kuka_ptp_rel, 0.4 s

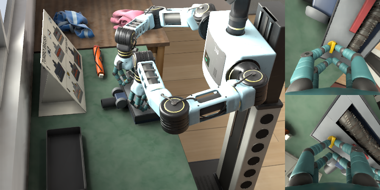R joints 58 49 -60 116 -106 103 102, 422 -187 868, 0 0 -100, -74 67 0, 7, tips 19 -11 131, 19 12 131, -19 6 129, -19 -7 129. L joints 82 17 -88 104 -98 92 -64, 382 -15 866, 0 0 -100, -87 -49 0, 10, tips 19 13 131, 19 -13 131, -19 -6 129, -19 6 129. Torso joints 632. Base. Camera 635 1158 1905, -16 -76 -63, -98 18 4

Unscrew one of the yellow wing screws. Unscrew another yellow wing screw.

R: PTP_REL {A1 0.75, A2 0.51, A3 -1.13, A4 1.05, A5 0.78, A6 -0.50, A7 -15.50}
R: GRIP(0.0)
L: PTP_REL {A1 -0.83, A2 -0.72, A3 0.64, A4 0.42, A5 -0.63, A6 0.68, A7 20.31}
L: GRIP(0.0)
L: SET_thumb({thumb_x 0.0, thumb_y -7.8, thumb_z -5.6})
L: SET_index({index_x 0.0, index_y 12.4, index_z -10.4})
L: SET_middle({middle_x 0.0, middle_y 10.6, middle_z -9.6})
L: SET_ring({ring_x 0.0, ring_y -10.6, ring_z -9.6})
